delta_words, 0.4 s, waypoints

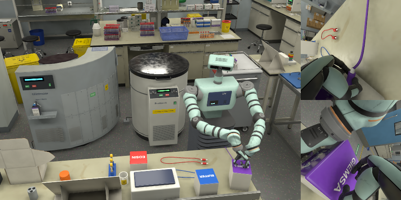R 553 1274 1339, -28 89 -35, 93 17 -33, 19, tips 14 17 91, 14 61 92, 5 37 62. L 577 1392 1415, 3 90 -44, 91 -21 -37, 2, tips 20 -29 90, 16 -48 90, 5 -38 52. Base. Camera 1427, -1 50 87, 100 1 0

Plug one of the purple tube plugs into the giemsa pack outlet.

R left 1 down 11 tipaway 1 tipleft 1 open 4t500500500i500508504m501500500 L right 1 down 1 away 2 tipnear 1 ccw 6 tipleft 1 close 2t498480487i504520486m500500500 B500500500
